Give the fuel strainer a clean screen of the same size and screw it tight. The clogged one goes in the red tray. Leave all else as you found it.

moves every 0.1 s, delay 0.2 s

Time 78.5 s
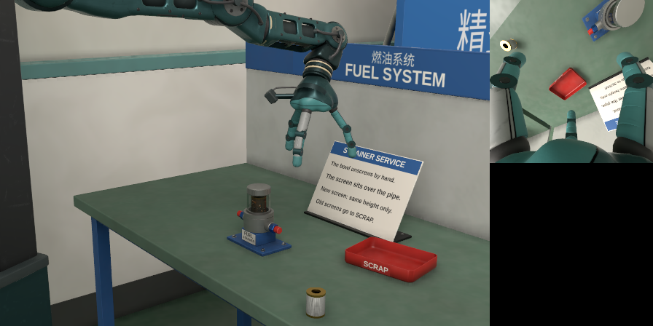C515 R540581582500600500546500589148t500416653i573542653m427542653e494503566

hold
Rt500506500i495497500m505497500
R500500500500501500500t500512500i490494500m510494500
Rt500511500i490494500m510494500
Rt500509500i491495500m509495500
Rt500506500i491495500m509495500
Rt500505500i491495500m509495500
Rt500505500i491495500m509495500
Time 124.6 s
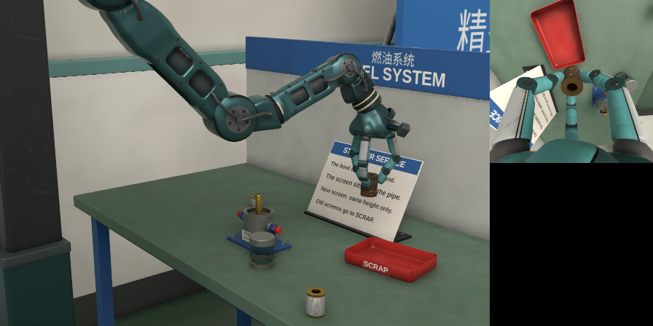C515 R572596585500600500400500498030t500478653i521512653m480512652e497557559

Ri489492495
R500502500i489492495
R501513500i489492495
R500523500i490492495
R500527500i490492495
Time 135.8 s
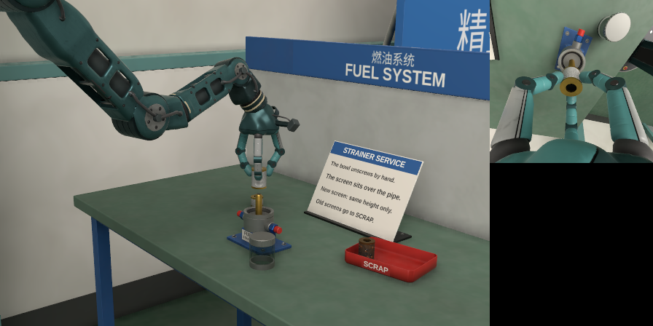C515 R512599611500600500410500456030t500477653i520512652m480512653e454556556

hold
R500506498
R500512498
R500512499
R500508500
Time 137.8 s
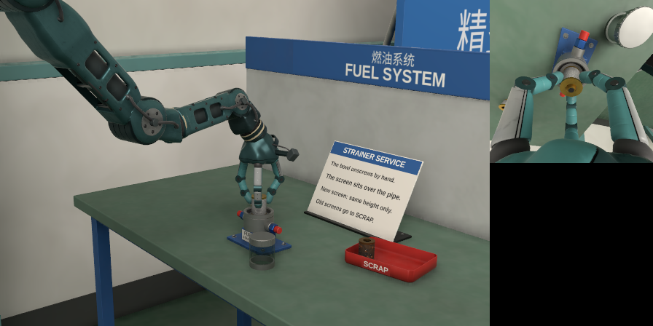C515 R512616611500600500410500456030t500477652i520512652m480511653e452558554

R500501500500501500500t500499500i501501500m499501500
R500499500t500498500i502501500m498501500
R500486500500501500500t500498500i502501500m498501500
R500474498t500495500i505503500m495503500
R501473488500502500500t500490500i509505500m491505500
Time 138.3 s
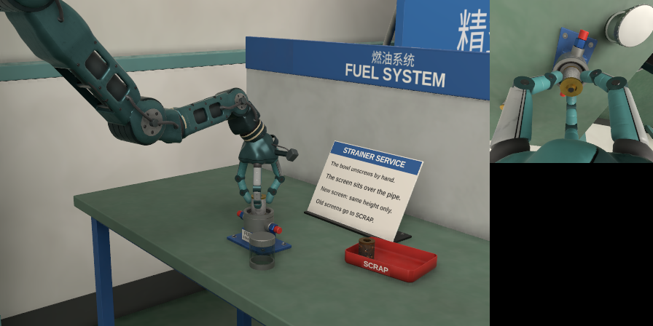C515 R512616611500600500409500458035t500474653i522513653m478513653e452558554

R501481476499504500500t500486500i513507500m487507500
R501499464499506500500t500483500i515509500m485509500
R503515456500507500500
R503523454500507501500
R502522456500507501500
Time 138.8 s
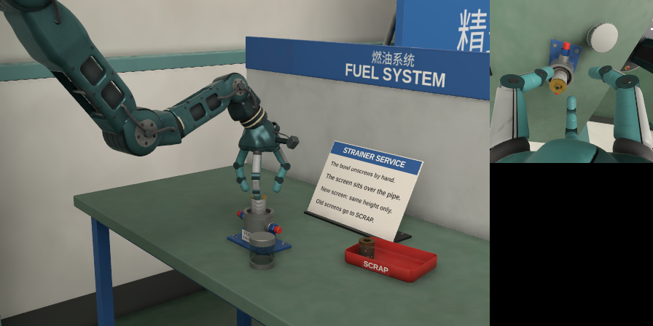C515 R513608599500600500406500465069t500457653i537521653m463521653e451562548

R501518464500506500500
R501512476499504500500
R501507487499502500500
R501504494
hold
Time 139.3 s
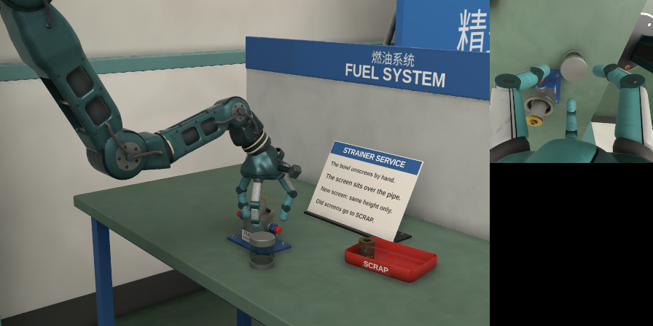C515 R514617580500600500403500475078t500453653i541524653m459524653e446570536

R500500500
hold
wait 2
R499511500t500502499i498499499m503499499
R498521500t500506499i493496499m508496498
R499522500t500502500i498499500m502499500
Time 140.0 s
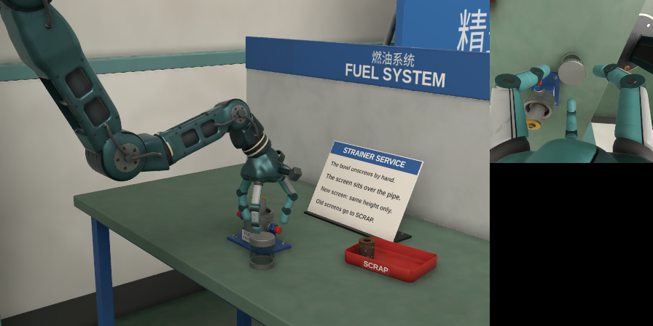C515 R514618579500600500403500475078t500453653i541524653m459524653e445570535

R500518500t500506499i493496499m507496499
R500512499t500499501i502501501m497501501
R500506499
R500502500t500497501
hold
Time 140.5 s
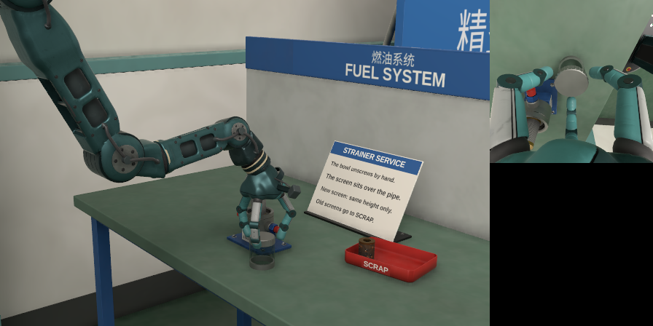C515 R513628579500600500403499475065t500458652i535520652m465520652e444571534

hold
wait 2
Rt500506500i495497500m505497500
hold
Rt500506500
Rt500506500i495497500m505497500
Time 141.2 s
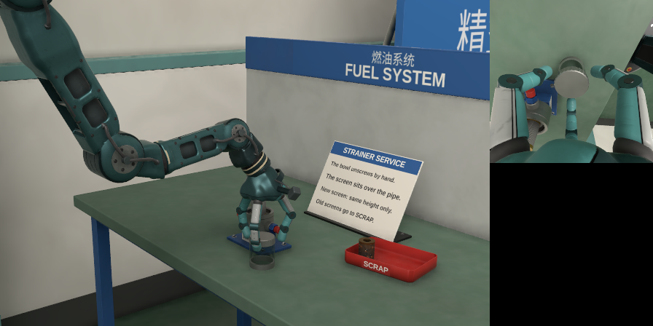C515 R513628579500600500403500475068t500458653i537521653m463521653e444571534

Rt500506500i495497500m505497500
Rt500506500i495497500m505497500
Rt500503500i495497500m505497500
Rt500502499i498499499m502499499
Rt500510497i489493496m511494496
Rt500517493i480488491m520488491
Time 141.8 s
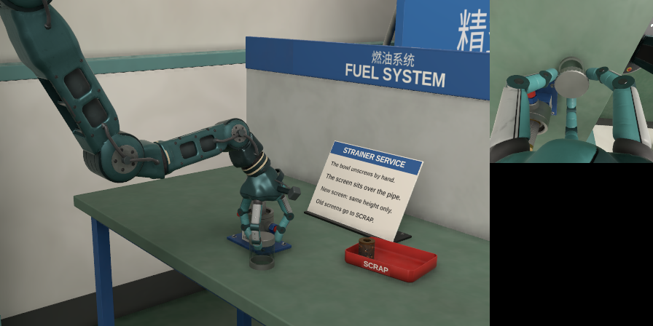C515 R513628579500600500403500475053t500466653i530517653m470517653e444571534

Rt500522492i474485488m526485488
hold
R500492500
R500479500
R500468500
R499461501
R500457504500499500500
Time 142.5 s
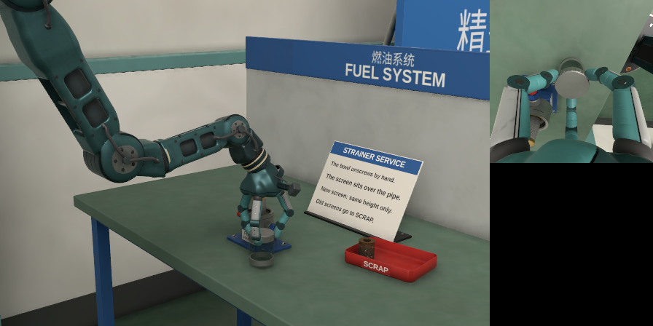C515 R513624579500600500403500475049t500468652i529517652m471517652e444571534

R500457509500497500500
R500460517500495500500
R499463526500492500500
R499468534500488500500
R499475541500485500500
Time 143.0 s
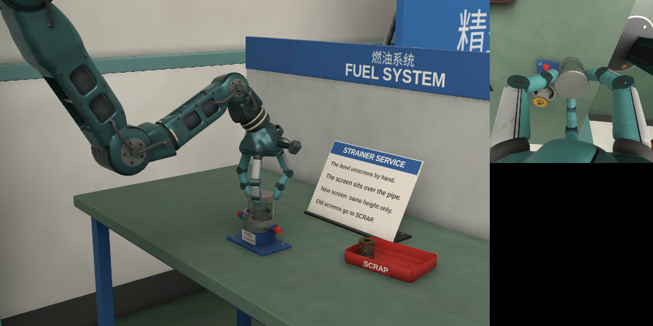C515 R513602583500600500404500471049t500468652i529517652m471517652e448568539

R498481545500484500500
R498484546500485500500
R499493537500488500500
R499506521501492500500
R499512508
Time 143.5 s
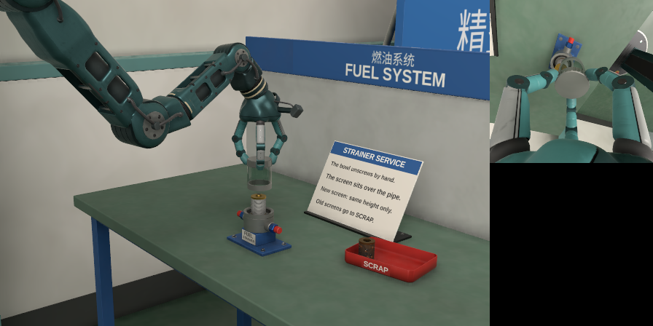C515 R512590605500600499415500447049t500468652i529517652m471517652e455558552

R500508502501499500500
R500503500
hold
hold
hold
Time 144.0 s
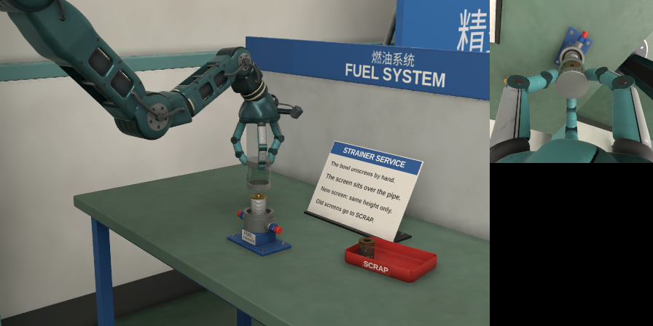C515 R512593611500600500420500440049t500468652i529517652m471517652e455556555

R500499500
hold
hold
R500507500
R500516500
R500521499
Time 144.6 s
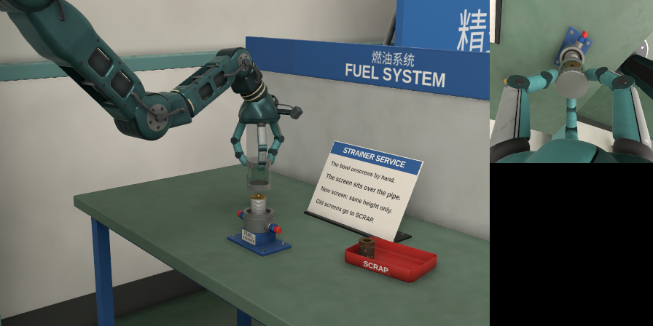C515 R512593611500600500420501440049t500468652i529517652m471517652e455556555

R500521500
R500518500500500500500
R500514500
R500510499
R500507499m525487488
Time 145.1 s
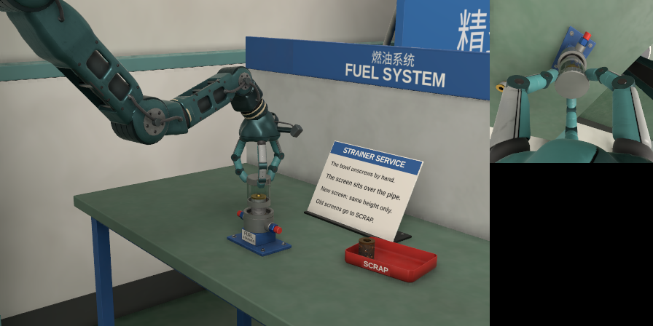C515 R512604611500600500420500440049t500468652i529517652m471517652e454558553

R500505500m525487488
R500505500m525487488
Ri474486488m525487489
Rt500520492i474486488m525487489
Ri474486488m525487489
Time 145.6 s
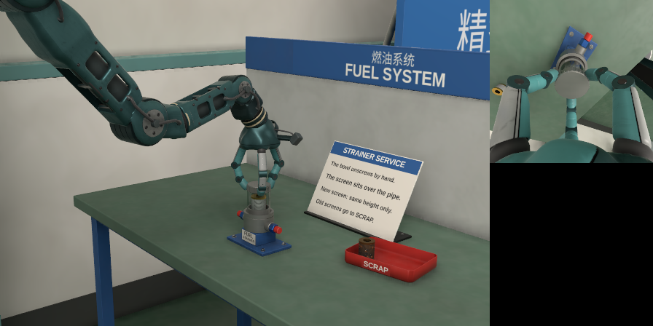C515 R512608611500600500420500440049t500468652i529517652m471517652e453558553

R500500500m525487489
R500500500500501500500m525487489
R500500500500508500500m525487489
R500500500500517500500i474486489m525487489
R500500500500533500500i474486489m525487489
R500500500500548500500i474486489m525487489
R499500500500554500500i474486489m525487489
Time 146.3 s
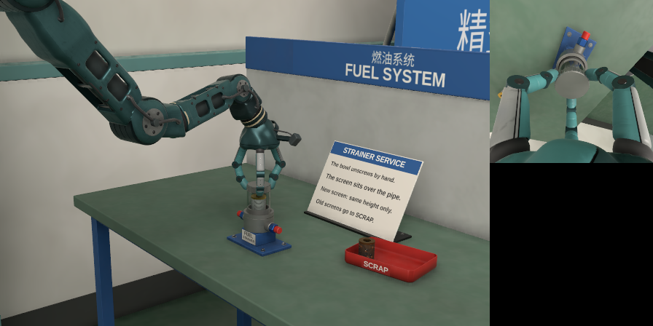C515 R512608611500600500413500451049t500468652i529517652m471517652e453558554

R499500500500554500500i474486489m525487489
R500500500500544500500i474486489m525487489
R499500500500533500500i474486489m525487489
R499500501500528500500i474486489m525487489
R500500501500526500500i474486489m525487489
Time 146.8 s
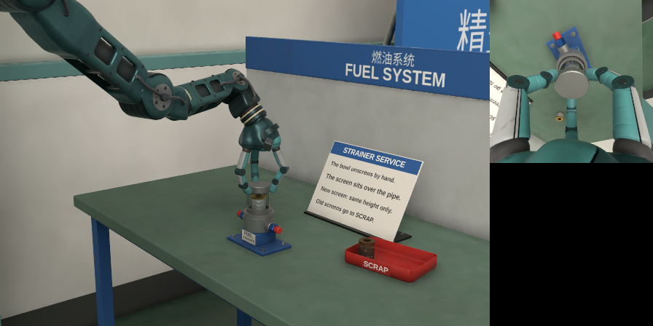C515 R512608611500600500408500538049t500468652i529517652m471517652e456546565

R499500500500517500500i474486488m525487489
Ri474486488m525487489
Ri474486489m525487489
Ri474486489m525488489
Rt500516495i479489492m521490492
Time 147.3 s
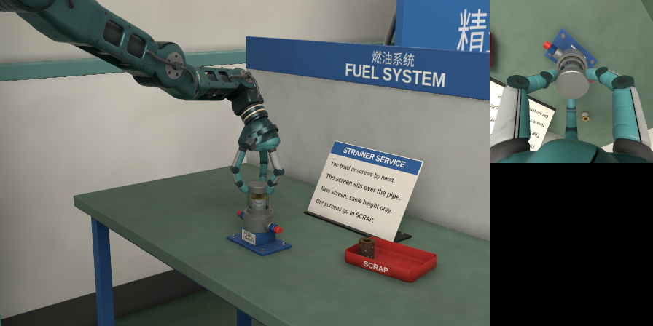C515 R512608611500600500427500569049t500468652i529517652m471517652e461533572

R499501501500499500500t500506499i492496498m508496498
R499501501500498500500t500499500i501500500m499500500
R499501501500494500500t500499500
R500501501500489501500t500499500i501501500m499501500
R501501500502477504500t500499500i502501500m499501500
R502500500505464509500t500496499i505503500m496502500
